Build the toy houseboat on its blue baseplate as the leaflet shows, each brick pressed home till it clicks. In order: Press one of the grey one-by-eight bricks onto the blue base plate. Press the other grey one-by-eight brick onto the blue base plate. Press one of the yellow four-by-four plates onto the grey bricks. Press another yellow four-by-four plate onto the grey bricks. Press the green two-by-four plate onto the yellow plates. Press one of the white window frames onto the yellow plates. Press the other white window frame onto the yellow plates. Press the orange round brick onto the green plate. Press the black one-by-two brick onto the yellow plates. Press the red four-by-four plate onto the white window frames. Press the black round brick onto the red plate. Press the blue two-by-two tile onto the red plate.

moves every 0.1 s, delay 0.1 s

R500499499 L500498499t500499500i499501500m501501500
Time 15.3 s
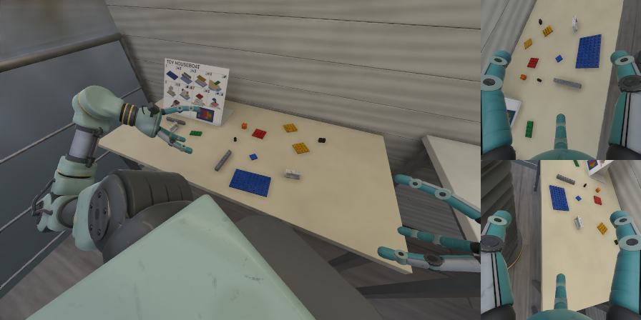C549 R579578277442556559573502569142t500418647i571541647m429541647e623588188 L456585353583553518520501402142t500582647i571459647m429459647e390596290

Lt500491500i492505500m508505500
L500496499t500488500i490506500m510506500
Lt500489500i490505500m510505500
Lt500492500i490505500m510505500
Lt500494500i490505500m510505500
Lt500495500i491506500m509506500
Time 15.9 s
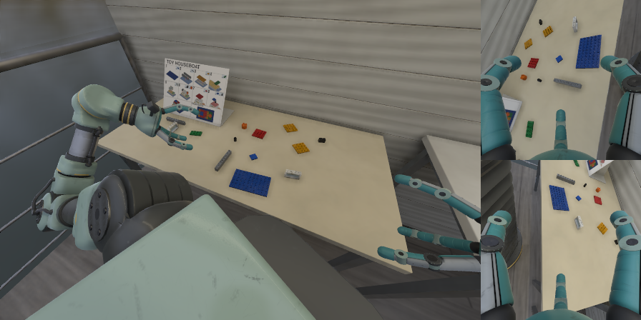C549 R579578277442556559573503569142t500418647i571541647m429541647e623588189 L456584353583553518520501402116t500567647i557467647m443467647e390596291

Lt500495500i491506500m509506500
Lt500493500i490506500m510506500
Lt500492500i490506500m510506500
Lt500491500i490506500m510506500
L499497498t500492500i490506500m510506500
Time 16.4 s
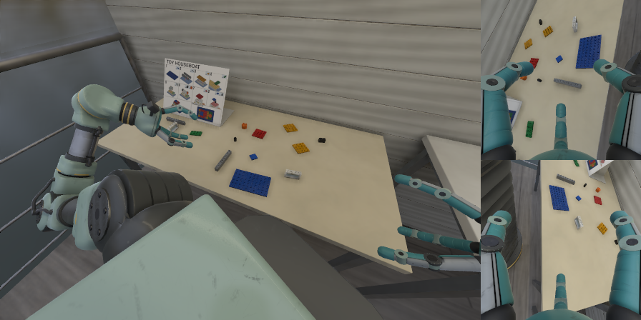C549 R579578277442556559573503569142t500418647i571541647m429541647e624588189 L456584353583553518520501402089t500558647i544475647m456475647e390596291

L499497497t500492500i489506500m511506500
Lt500492500i489506500m511506500
Lt500489500i489506500m511506500
Lt500488500i495503500m505503500
Lt500487500i495503500m505503500
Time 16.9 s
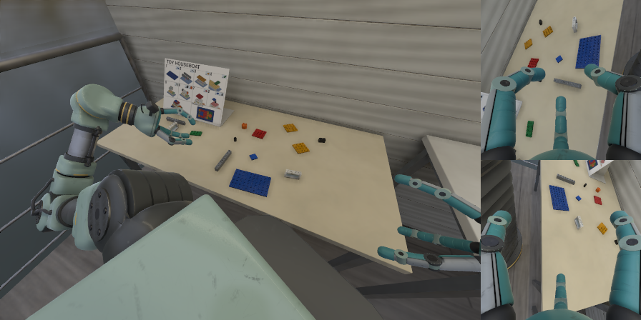C549 R579578277442556559573503569142t500418647i571541647m429541647e624588189 L456584353583553518520501402057t500544647i528484647m472484647e390596290

Lt500487500
Lt500496499i494503498m506503498
L500498499t500499500i498501500m502501500
Lt500496499i496502499m504502499 B500501500
Lt500487496i488507495m512507495 B500508501
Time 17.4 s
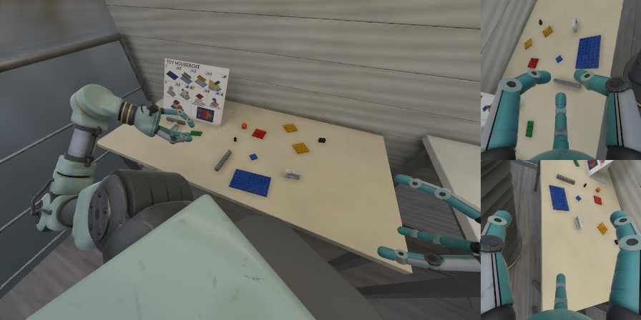C549 R579578277442556559573503569142t500418647i571541647m429541647e623588189 L456584353583553518520501402038t500531647i522487646m478487646e390596291

Lt500496500i501499500m499499500 B499519504
B499533506
Lm493496503 B499545508
B498554510
B498560511
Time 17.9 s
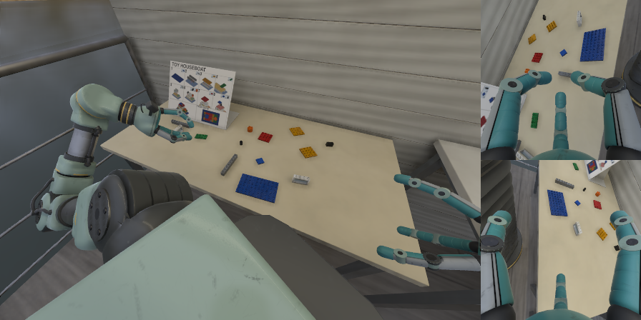C548 R578578278442556559573503569142t500418647i571541647m429541647e621588193 L456583354583553518520502402034t500526647i522487646m478487646e387596293

B498563511
B498563511
B498559511
B498553510
R501499497 B498545508
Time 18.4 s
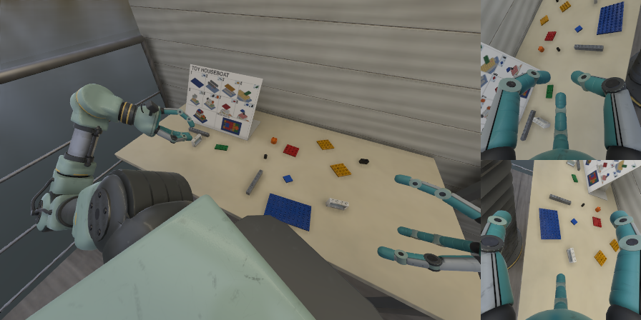C549 R579578277442556559573503569142t500418647i571541647m429541647e624588188 L456584353583553518520501402035t500526647i522487646m478487647e391595290

B499534506
B500521504
hold
hold
hold
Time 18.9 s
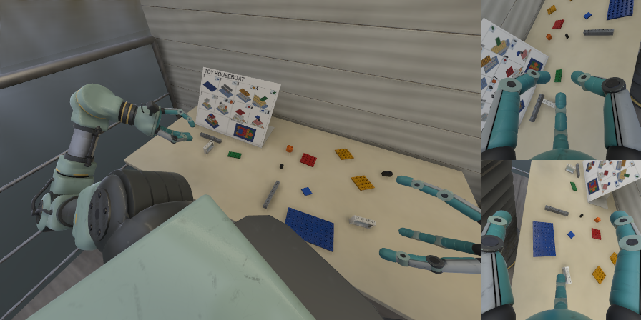C549 R579578276442557559573503569142t500418647i571541647m429541647e625588186 L457584352583553517520501402035t500526647i522487646m478487647e392595289

hold
hold
hold
hold
hold
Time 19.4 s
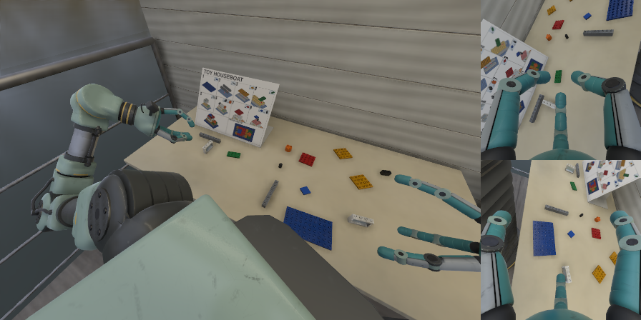C549 R579578277442556559573503569142t500418647i571541647m429541647e624588188 L456584353583553518520501402035t500526647i522487646m478487647e390595290

hold
hold
L500499499
L502501499499500499500
L505503499498500499500
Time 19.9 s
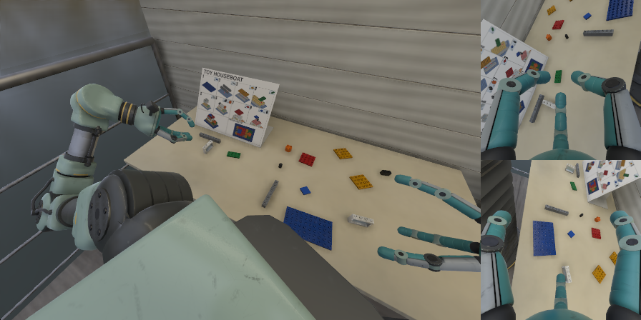C549 R579578277442556559573503569142t500418647i571541647m429541647e623588189 L456584353583553518520501402035t500526647i522487646m478487647e390596291

L508505499496500499500
L511506499495500499500e506507508
L515508499493501498500e508509510
L518510499492501497500e511511512
L522512499491501497500e512511512
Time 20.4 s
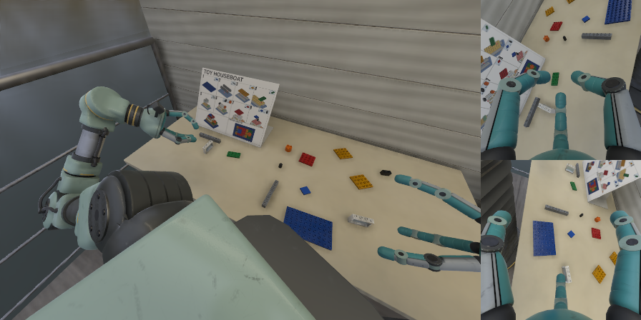C549 R579578277442556559573503569142t500418647i571541647m429541647e624588189 L460586353584553514520495402035t500526647i522487646m478487647e392598292

L525513499490501497500e513512514
L528514498489502498500e515513516
L531514496487503498500e517514518
L535514495486503498500e519514519
L538514494486503499500e520514520
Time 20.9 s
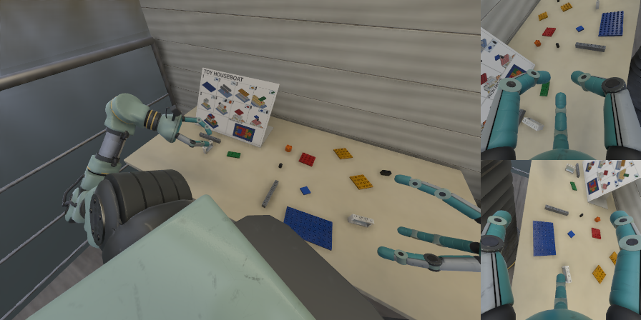C549 R579578277442556559573503569142t500418647i571541647m429541647e623588188 L472593352586551503516477404035t500526647i522487646m478487647e399604300

L541514493486503499500e522514522
L543513491485504500500e524514524
L546513489485505501500e526513525
L547511486485505502500e528512526
L549511484485505503500e530511526
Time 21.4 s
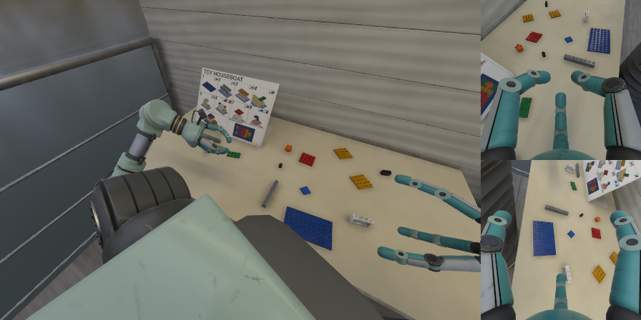C549 R579578277442556559573503568142t500418647i571541647m429541647e623588188 L488599350586549488511459410035t500526647i522487646m478487647e407609307

L549509482485505504500e531509527
L549508480485506506500e533507529
L549507478486506507500e534504530
L548507476487506509500e535502530
L546506474489506510500
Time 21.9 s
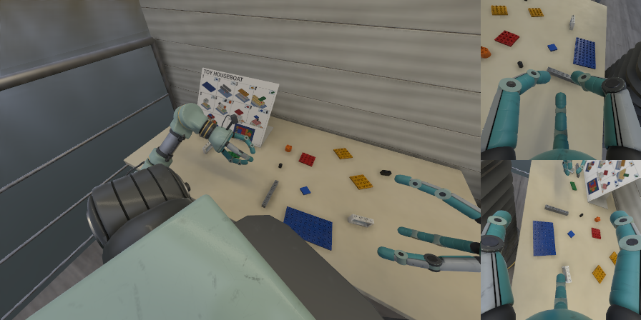C549 R578578277442556559573503569142t500418647i571541647m429541647e623588188 L511604341580551468508439421035t500526647i522487646m478487647e423613321

L543505473490506511500
L541505472491505512500
L538505472492504514500e535492529
L534506471494504515500e534489529
L530506472496503516500e533485529
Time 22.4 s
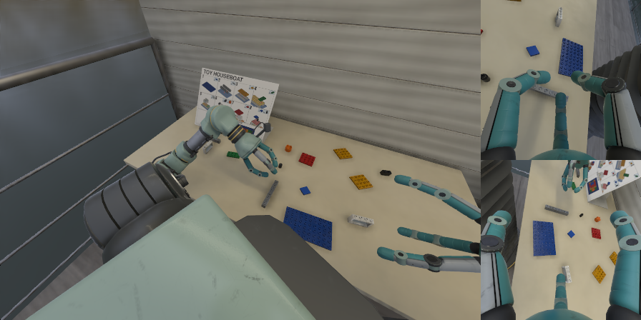C549 R578578277442556559573503569142t500418647i571541647m429541647e623588188 L529607329567559455514430430035t500526647i522487646m478487647e437611333

L526508473497502517500e532484527
L523508475499500517500e532482526
L519510477500499517500e530480524
L515510480502498517500e528479523
L511511483503498517500e527477522
